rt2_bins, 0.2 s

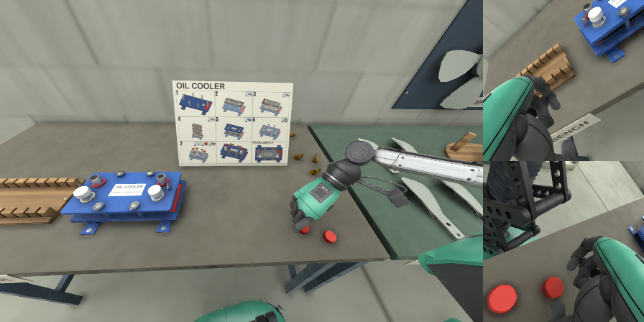R 288 -257 878, 1 0 -100, -29 96 -1, 28, tips 16 17 107, 16 76 107, 7 44 74, -10 40 66, -21 39 59. L 300 463 979, 0 0 -100, -99 17 0, 27, tips 16 -18 107, 16 -76 108, 7 -43 74, -10 -40 66, -22 -39 60. Base. Head -15 36. Camera 140 -23 1298, 70 -21 -68, -26 -97 3

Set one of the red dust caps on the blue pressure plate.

0 129 130 112 128 128 128 181 128 128 128 128 128 128 128 128 128 128 128 128 128 128 128 128 128 128 128 128 128 182 128 128 128 128 128 128 128 128 128 128 128 128 128 128 128 128 128 128 128 128
